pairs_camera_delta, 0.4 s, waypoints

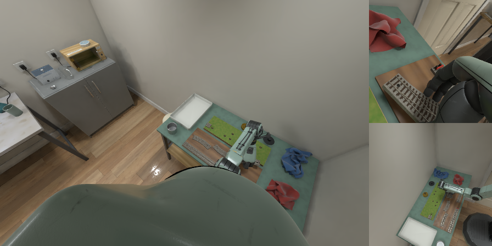R 415 244 895, 12 48 87, -20 87 -46, 48, tips 19 21 149, 31 86 150, 8 89 149, -13 52 67. Base. Camera 946, 0 -57 -82

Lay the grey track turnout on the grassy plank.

position x=-17 y=-28 z=+8 rotation rx=+6.6 ry=+0.9 rz=-23.5 grip=-15 thumb thumb_x=+0 thumb_y=+8 thumb_z=-1 index index_x=-1 index_y=-5 index_z=-1 middle middle_x=+0 middle_y=-3 middle_z=-1 ring ring_x=+0 ring_y=+0 ring_z=+0 | base forward=+0 left=+0 turn_left=+0.0
